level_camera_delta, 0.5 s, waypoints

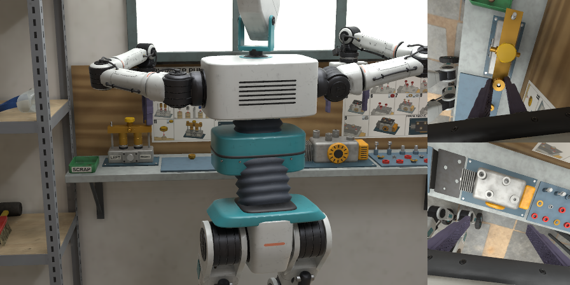R 475 410 2115, 0 100 0, 98 0 19, 128. L -251 470 2197, 0 100 0, -40 0 92, 27. Base. Camera 631, 0 25 97, 100 1 0

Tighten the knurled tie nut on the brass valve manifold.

R500500500 L500500500500625500495 B500500500
